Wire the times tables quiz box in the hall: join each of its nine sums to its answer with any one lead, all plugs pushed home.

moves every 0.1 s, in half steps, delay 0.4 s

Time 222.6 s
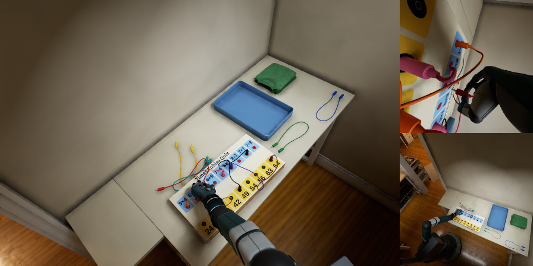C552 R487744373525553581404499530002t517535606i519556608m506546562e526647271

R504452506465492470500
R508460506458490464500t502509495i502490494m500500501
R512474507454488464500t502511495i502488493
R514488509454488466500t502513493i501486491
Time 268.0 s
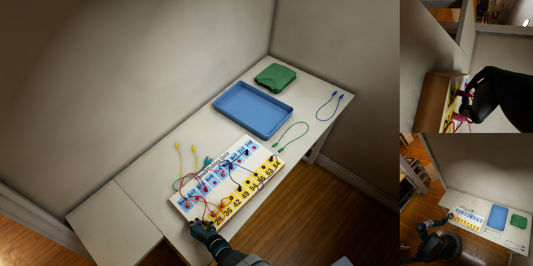C552 R483752336512560579402492520005t514533606i518560608m507545563e528641257

hold
Rm500500503
Rt502500500
hold
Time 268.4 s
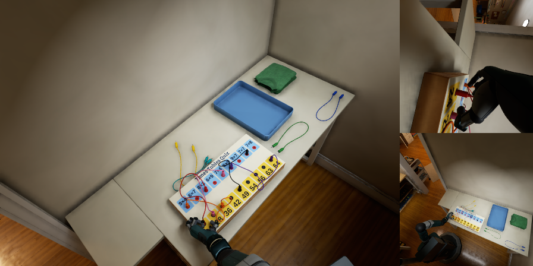C552 R483752336512560579402492520036t513512612i515583613m507544570e528641257

R496498498
R492494496500498500500
R488486491500496500500
R485480489500496500500
R481476485500494500500
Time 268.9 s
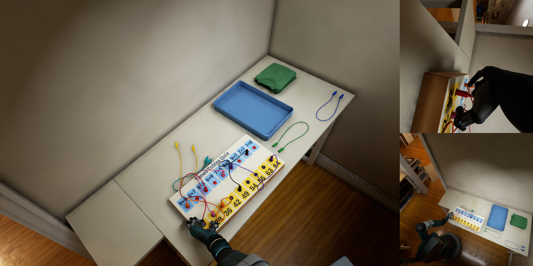C552 R483752336512560579402492520036t515512612i515582613m507544574e528641257

R477472483500492500500
R475466481500492500500
R471458483500492500500
R466450490500492500500
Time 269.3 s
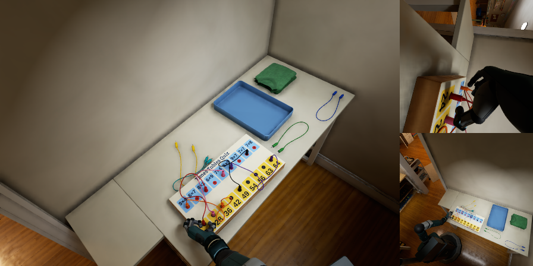C552 R480748335509560580402492518036t515512612i515582613m507544574e530640254

R464444500500494500500
R461442510500494500500
R463444514
R471456513500498500500
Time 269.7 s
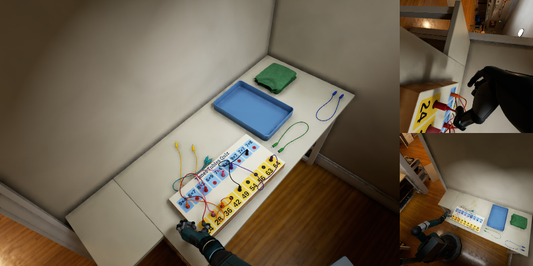C552 R475740331505560580401492512036t515512612i515582613m507544574e534638247

R480474509500498500500
R490488504
R496496500
hold
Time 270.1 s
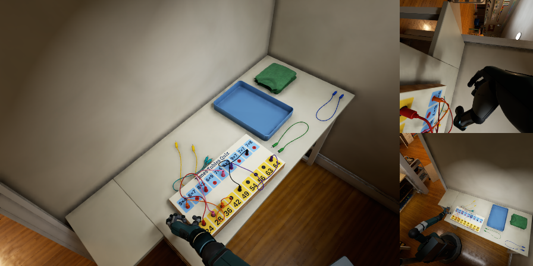C552 R467728334502560580401492508036t515512612i515582613m507544574e537637241

R500500500
R500498502t501505495i501494495
R500482504498502502500t501512494i501488494
R498464510494504502500t501511495
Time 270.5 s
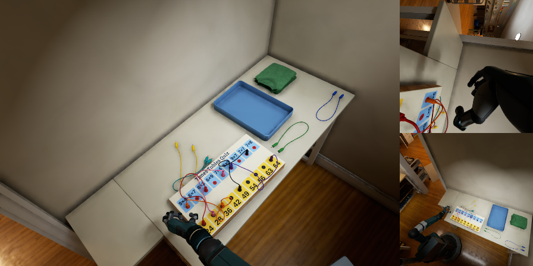C552 R465725334501560580401493507036t515512612i515582613m507544574e538637241

R490452538482512505500t501510498i501491499
R481452571470522509500t501501499
R473478603466528508500t500499500i500496500
R472506617468528508500t500498500i500498500
R470526623472526507500t500503500
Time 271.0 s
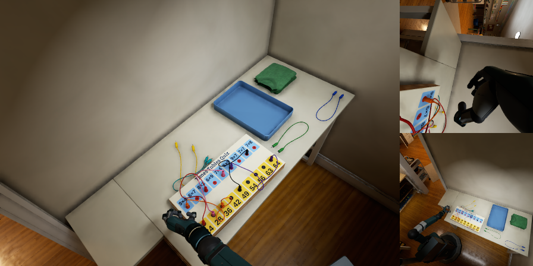C552 R465722335502561579401492509022t516521607i517572608m507544574e539637239

R470536623476526507500
R472544623478526509500t500501499i500498499
R472550621480524509500t500503499i501496498m500500498
R472560617478524509500t500501500i500499500m500499500
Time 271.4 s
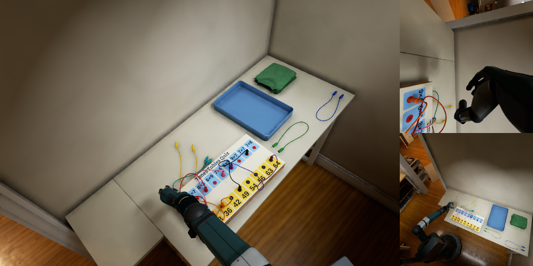C552 R460717355511579561405490530018t517523606i517567608m507544574e530640252

R475570609478526509500t500503500i500498500m500500499
R480582591478526509500t500500501i499503501m500500502
R485588569480524507500
R492574542486516505500
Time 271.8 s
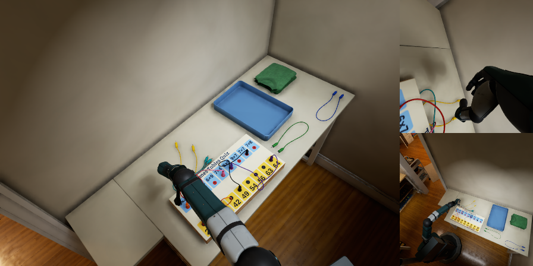C552 R454727380516589542413493549014t517526606i518565607m507544573e517652276

R497552518494508504500
R500526504
hold
hold
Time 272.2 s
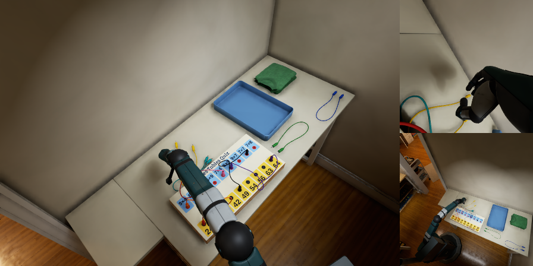C552 R450744400517596521424499565012t517528606i517566608m507544574e508675297

hold
R500502492500504504500t500501500
R503504482502508510500t501503499i501497499m500500499
R506506466503514518500t501500500i500499500
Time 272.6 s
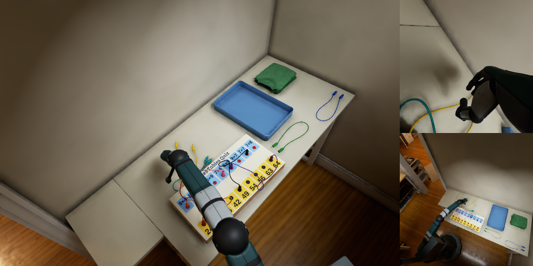C552 R449751402517597518427500568013t517527607i517567608m507544575e506680300

R508510452505520524500t500502499i500498499
R511512446505522530500t500499500i500500501
R511514446503522530500m500500501
R508524462501516522500
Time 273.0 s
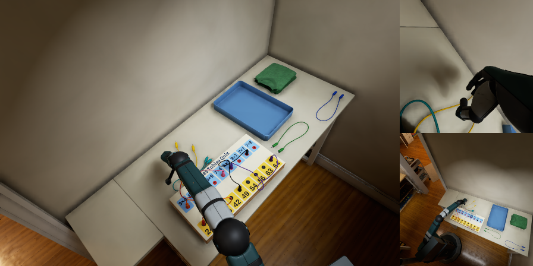C552 R450751400514597518429497571012t517528606i517567608m507544574e507677298

R503532480501508512500
R500534494
R500530498
R500522500
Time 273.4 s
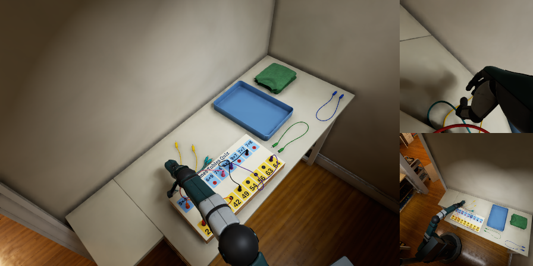C552 R451754389496598520444481580011t517529606i518565608m507544574e511665290

R500514500
R500506500
hold
hold
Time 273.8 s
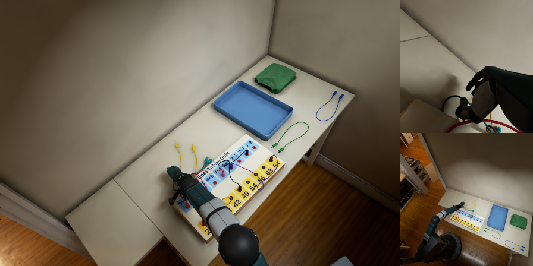C552 R451761387491597521448477582012t517528606i518565608m507544575e510666291

Rt500504501i500495500
hold
Rt500504500i501494500
Rt500503500i501494500
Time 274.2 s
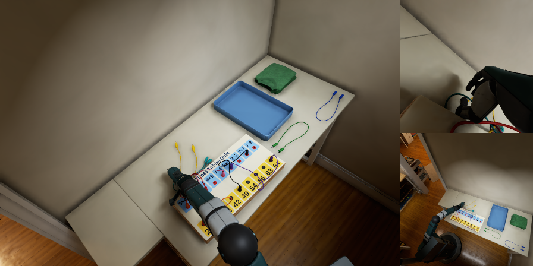C552 R451762387492597521447478582011t517528606i518565608m507544575e510667291

Ri501494500
Rt500498500i500494500
Rt500496499i500494499
Ri501495499
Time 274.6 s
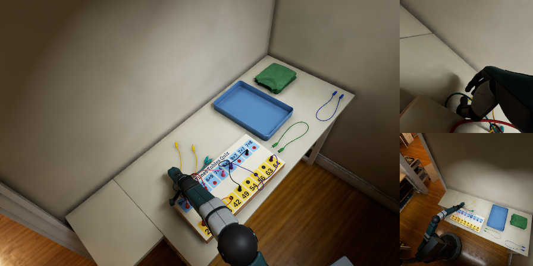C552 R451763387492597521447478582006t518532607i518561608m507544575e510667291

Rt500498500i501495499
Ri501496499
Rt500504499i500497498m500500499
Rt500504500i500498499
